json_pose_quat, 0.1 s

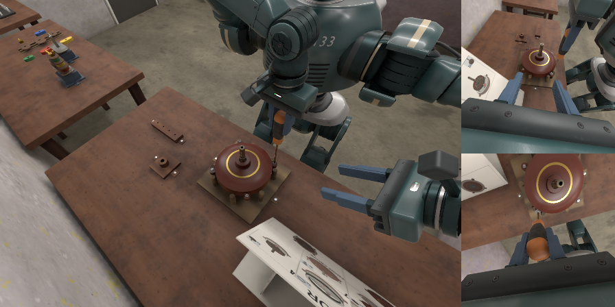R 291 70 243, -1 1 -100, -7 -100 -1, 29. L 369 235 272, -1 -84 -54, -100 6 -7, 54. Base. Camera 604 220 623, -39 -41 -82, -64 77 -8
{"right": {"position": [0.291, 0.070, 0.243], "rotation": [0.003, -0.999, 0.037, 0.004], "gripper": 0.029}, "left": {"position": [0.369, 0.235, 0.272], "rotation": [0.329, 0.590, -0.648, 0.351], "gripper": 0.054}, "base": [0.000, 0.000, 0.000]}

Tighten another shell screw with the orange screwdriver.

{"right": {"rotation": [0.004, -0.976, 0.219, 0.003], "gripper": 0.000}}
